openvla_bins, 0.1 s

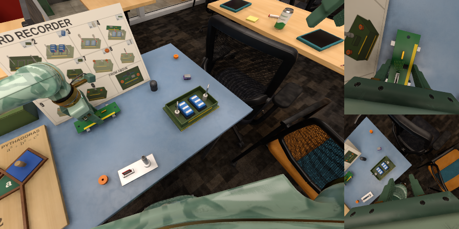R 265 -164 230, -3 21 98, 100 -7 4, 40. L -288 5 526, 15 43 89, 61 67 -43, 55. Base. Camera 468, 0 -54 -84

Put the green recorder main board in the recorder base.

128 128 128 128 128 128 92 128 125 123 128 128 128 101 128 128 128
